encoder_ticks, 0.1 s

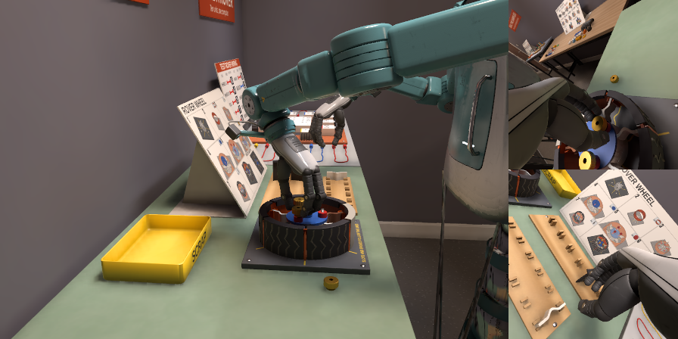R joints -12 47 19 125 57 -72 -5, 381 -375 108, 0 0 -100, 94 34 0, 24, tips 15 27 124, 24 66 125, 6 66 125. L joints 83 -1 -101 52 97 -109 -163, 449 78 80, 0 0 -100, 78 -62 0, 28, tips 15 -25 125, 24 -68 125, 7 -68 125. Torso joints 341. Base. Camera 421 888 387, 13 -95 -27, -99 -13 -2
1911,2587,2263,3465,2693,1233,1987,24,15,27,124,24,66,125,6,66,125,2990,2032,895,2642,3153,809,194,28,15,-25,125,24,-68,125,7,-68,125,341,0,0,2048

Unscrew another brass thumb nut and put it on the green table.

1910,2587,2263,3465,2694,1233,1987,24,15,27,124,24,66,125,6,66,125,2992,2033,893,2649,3148,811,198,28,15,-26,124,24,-68,125,7,-68,125,341,0,0,2048
